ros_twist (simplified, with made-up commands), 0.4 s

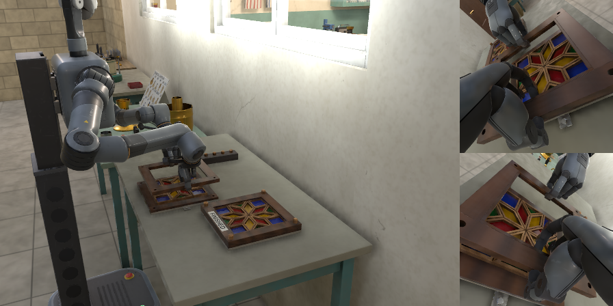R 315 -314 885, 1 2 -100, 23 97 3, 16, tips 17 24 108, 26 67 109, 6 45 64, -13 42 57. L 330 -97 887, 1 -3 -100, -11 99 -3, 16, tips 16 -24 108, 26 -67 109, 6 -45 63, -13 -42 57. Base. Camera -137 -1606 1547, 41 84 -37, 90 -44 -2

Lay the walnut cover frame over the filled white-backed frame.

right_twist: {linear: {x: -0.032, y: -0.040, z: -0.049}, angular: {x: 0.00, y: 0.00, z: 0.00}}
right_gripper: {position: 0.001}
right_thumb: {thumb_x: 0.000, thumb_y: 0.000, thumb_z: 0.000}
right_index: {index_x: 0.000, index_y: 0.000, index_z: 0.000}
right_middle: {middle_x: 0.000, middle_y: 0.000, middle_z: 0.000}
right_ring: {ring_x: 0.000, ring_y: 0.000, ring_z: 0.000}
left_twist: {linear: {x: -0.032, y: -0.043, z: -0.048}, angular: {x: 0.00, y: 0.00, z: 0.00}}
left_gripper: {position: 0.000}
left_thumb: {thumb_x: 0.004, thumb_y: -0.002, thumb_z: 0.000}
left_index: {index_x: 0.000, index_y: 0.000, index_z: 0.000}
left_middle: {middle_x: 0.000, middle_y: 0.000, middle_z: 0.000}
left_ring: {ring_x: -0.001, ring_y: -0.004, ring_z: -0.004}
cmd_vel: {linear: {x: 0.000, y: 0.000}, angular: {z: 0.000}}
